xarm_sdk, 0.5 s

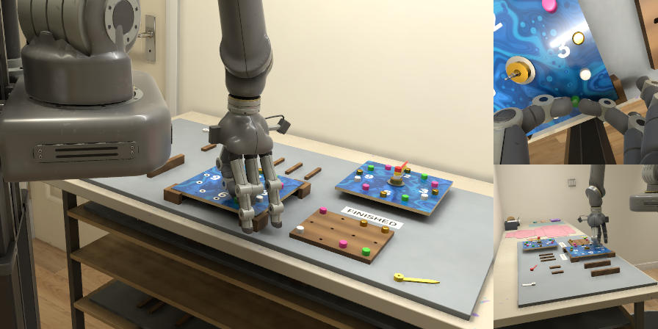R 327 180 46, 0 1 -100, 21 -98 -1, 7, tips 0 -17 156, 30 95 176, 0 14 158, -30 96 175. Base. Camera 70 -727 487, 27 89 -36, 96 -26 6
arm.set_servo_cartesian([327.4, 180.2, 45.9, -179.7, 0.1, 12.3])
arm.set_gripper_position(39)
arm.move_thumb(0.0, -16.6, 156.5)
arm.move_index(30.3, 94.9, 176.1)
arm.move_middle(0.0, 13.7, 158.4)
arm.move_ring(-30.3, 96.0, 175.4)
base.move(0.0, 0.0, 0.0)

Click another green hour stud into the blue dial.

arm.set_servo_cartesian([328.6, 179.2, 67.1, -180.0, 0.3, 12.3])
arm.set_gripper_position(70)
arm.move_thumb(0.0, -19.6, 156.5)
arm.move_index(30.3, 106.1, 170.0)
arm.move_middle(0.0, 16.1, 158.7)
arm.move_ring(-30.3, 107.2, 169.6)
base.move(-0.2, 0.0, 0.0)
